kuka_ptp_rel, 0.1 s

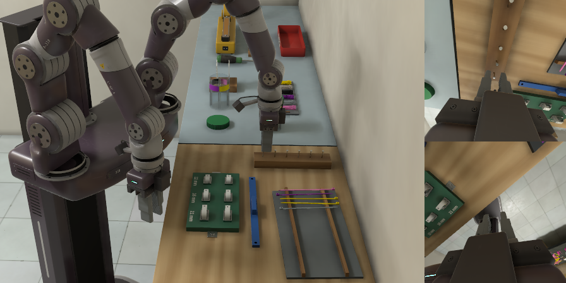R joints -5 -6 33 125 0 28 4, 306 -167 117, 0 0 -100, 0 -100 0, 24. L joints 24 17 25 116 -4 24 10, 339 322 65, -4 2 -100, 50 -86 -3, 20. Torso joints 656. Base. Camera 1016 -1020 920, -47 73 -49, 84 54 0

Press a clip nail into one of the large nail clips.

L: PTP_REL {A1 -0.13, A2 0.53, A3 0.44, A4 -0.16, A5 -0.18, A6 -0.81, A7 0.34}
